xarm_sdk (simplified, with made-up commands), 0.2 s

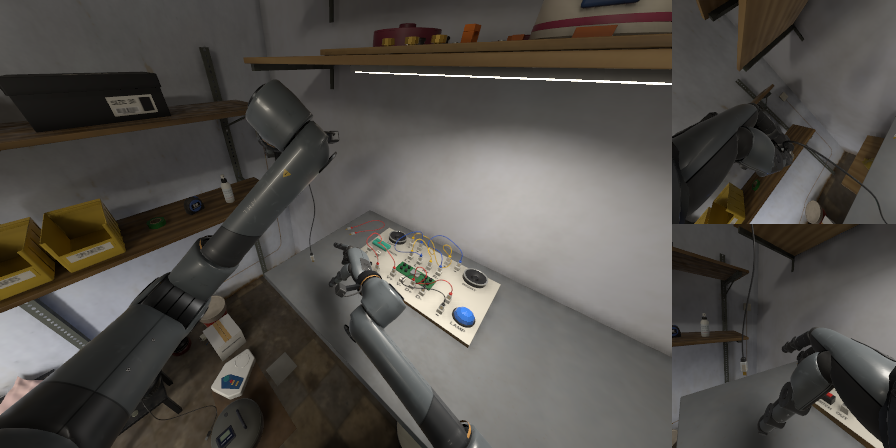R 604 -1 986, 48 56 -67, 87 -20 46, 70, tips 17 -13 122, 29 104 124, 6 44 75, -13 40 67. L 656 125 1266, 34 16 -93, -89 -25 -38, 0, tips 15 -41 123, 24 -56 126, 6 -49 122, -13 -42 57. Base. Head 0 36. Camera 138 0 1471, 81 0 -59, 0 -100 0
right.set_servo_cartesian([604.3, -1.1, 986.3, 145.8, -35.3, 98.6])
right.set_gripper_position(619)
right.move_thumb(17.0, -12.6, 122.0)
right.move_index(28.8, 103.7, 124.3)
right.move_middle(5.6, 43.9, 74.8)
right.move_ring(-13.1, 40.1, 66.5)
left.set_servo_cartesian([655.8, 125.4, 1265.5, -157.9, 3.2, -72.8])
left.set_gripper_position(0)
left.move_thumb(15.0, -40.6, 123.0)
left.move_index(24.2, -55.9, 126.4)
left.move_middle(5.6, -49.1, 121.6)
left.move_ring(-13.5, -42.0, 56.7)
base.move(0.0, 0.0, 0.0)
head.move(0.1, 36.0)

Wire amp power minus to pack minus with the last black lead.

right.set_servo_cartesian([604.8, -0.2, 986.6, 146.7, -35.2, 97.7])
right.set_gripper_position(602)
right.move_thumb(17.0, -10.6, 123.0)
right.move_index(28.7, 102.2, 124.8)
right.move_middle(5.6, 43.9, 75.0)
right.move_ring(-13.3, 40.1, 66.3)
left.move_thumb(19.5, -58.9, 115.8)
left.move_index(23.2, -39.0, 120.1)
left.move_middle(5.6, -46.3, 120.3)
left.move_ring(-13.2, -41.3, 57.2)
